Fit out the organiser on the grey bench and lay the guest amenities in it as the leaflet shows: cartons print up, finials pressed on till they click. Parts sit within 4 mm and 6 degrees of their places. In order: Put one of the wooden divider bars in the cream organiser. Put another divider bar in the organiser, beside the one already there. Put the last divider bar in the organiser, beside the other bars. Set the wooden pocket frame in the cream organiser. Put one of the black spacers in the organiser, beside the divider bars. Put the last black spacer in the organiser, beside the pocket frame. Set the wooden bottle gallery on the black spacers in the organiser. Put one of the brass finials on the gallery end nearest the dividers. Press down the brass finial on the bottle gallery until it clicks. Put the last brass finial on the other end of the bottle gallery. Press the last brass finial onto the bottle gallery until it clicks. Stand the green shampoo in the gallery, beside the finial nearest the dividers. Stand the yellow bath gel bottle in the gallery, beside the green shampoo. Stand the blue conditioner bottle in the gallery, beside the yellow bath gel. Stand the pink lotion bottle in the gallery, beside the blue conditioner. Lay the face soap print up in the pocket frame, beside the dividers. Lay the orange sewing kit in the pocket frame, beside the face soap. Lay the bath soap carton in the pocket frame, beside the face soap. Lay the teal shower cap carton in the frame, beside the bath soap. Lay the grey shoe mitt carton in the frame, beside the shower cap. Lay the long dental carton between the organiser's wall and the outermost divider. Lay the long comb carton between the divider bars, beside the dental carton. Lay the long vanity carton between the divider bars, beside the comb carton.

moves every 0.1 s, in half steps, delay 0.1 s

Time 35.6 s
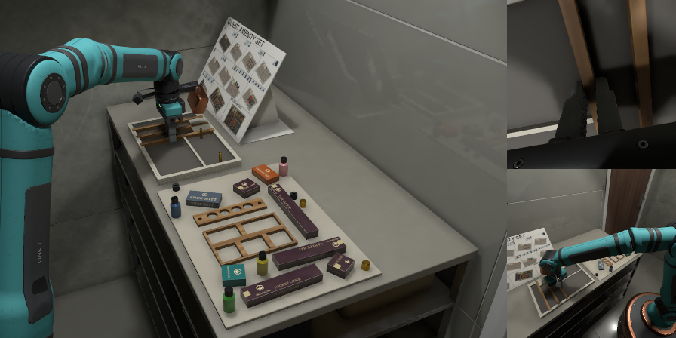C532 R438680578500600500458500591011

hold
hold
R499498498502500499510
R499498498502500499506
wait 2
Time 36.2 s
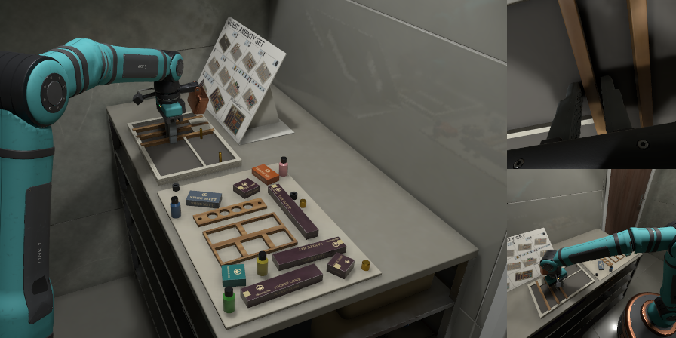C532 R438680578500600500458500591018

R498488496
R498472496
R505452487
R515438469
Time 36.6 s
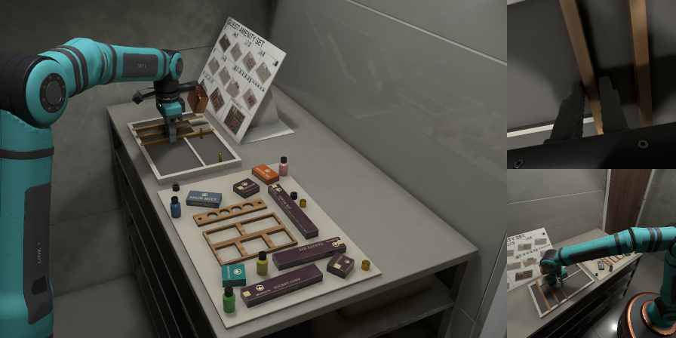C532 R438680578500600500458500591017

R530440443
R546454416
R557474396500500500509
R562488387
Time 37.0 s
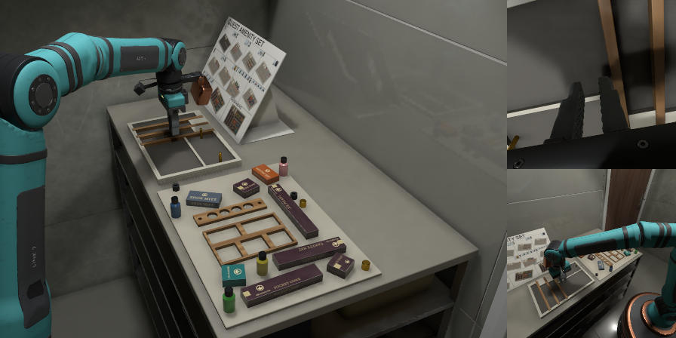C532 R443669569500600501458499591017

R561494386
R563496385
R563498385
R562498383
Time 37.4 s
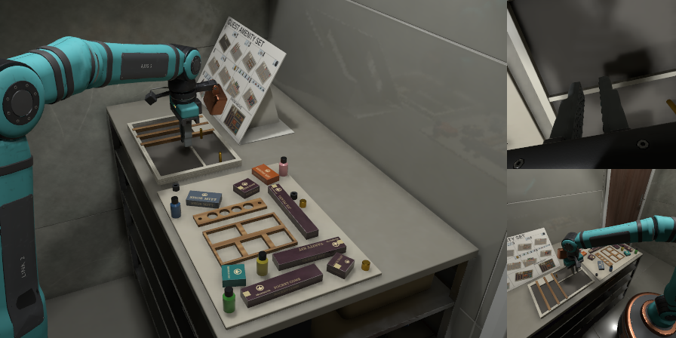C532 R452668551499600501458499591017

R562498383
R564496382
R565498384
R563498385
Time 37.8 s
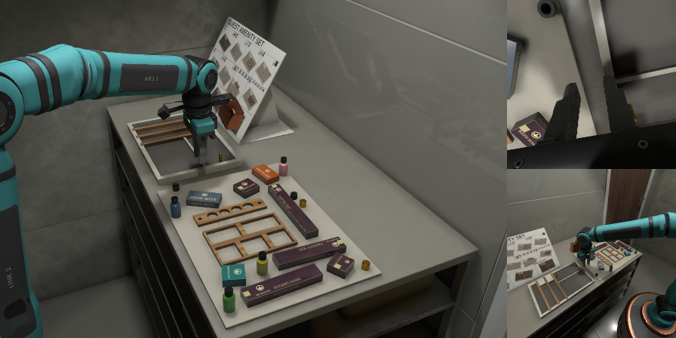C532 R465668528499600501458499591026

R563498385
R563498385499502498500
R565496384
R565498384
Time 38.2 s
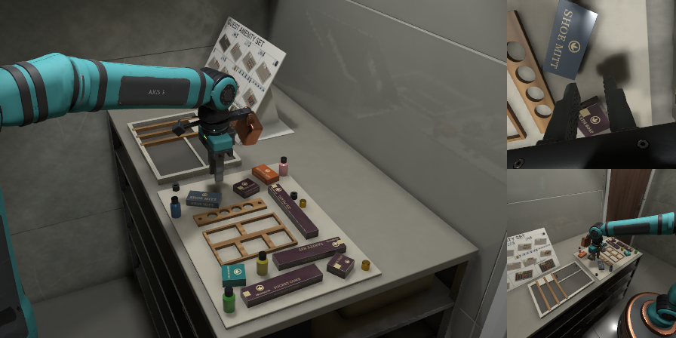C532 R476668510499600501458499591026

R565496384
R563498385
R563502385
R562510387
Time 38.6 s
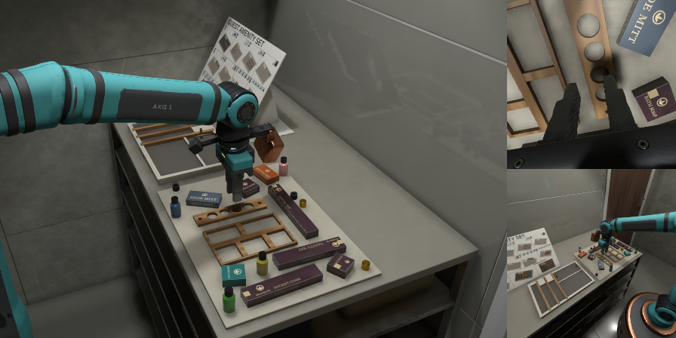C532 R487668489499600501459499591026

R551520408
R533528437497500499500
R519526468
R507514486
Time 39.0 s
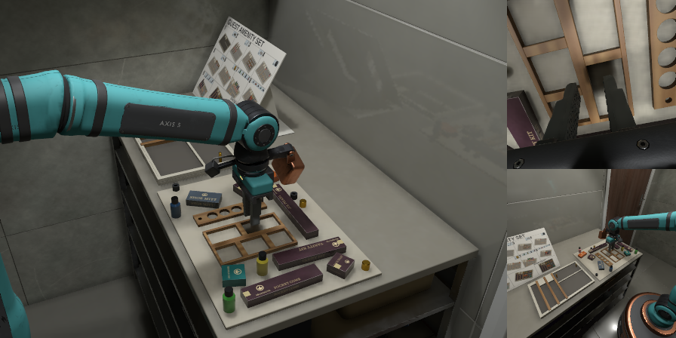C532 R498671469499600501459499591026

hold
hold
hold
R500498500
